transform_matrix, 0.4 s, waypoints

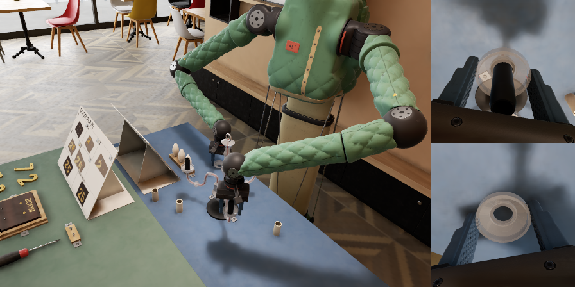R 392 -229 16, 0 0 -100, 41 -91 0, 56. L 761 69 163, -1 -1 -100, 49 -87 1, 56. Base. Camera 1525 493 1028, -69 -46 -55, -58 81 5
right matrix: 0.913 0.407 0.001 0.392 0.407 -0.913 0.001 -0.229 0.002 0.000 -1.000 0.016; gripper: 0.056
left matrix: 0.870 0.493 -0.013 0.761 0.493 -0.870 -0.015 0.069 -0.019 0.006 -1.000 0.163; gripper: 0.056
base: 0.000 0.000 0.000

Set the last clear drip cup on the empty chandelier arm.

right matrix: 0.913 0.407 0.001 0.393 0.407 -0.913 0.001 -0.228 0.002 -0.001 -1.000 0.021; gripper: 0.046
left matrix: 0.870 0.493 -0.013 0.761 0.493 -0.870 -0.015 0.068 -0.019 0.006 -1.000 0.168; gripper: 0.072
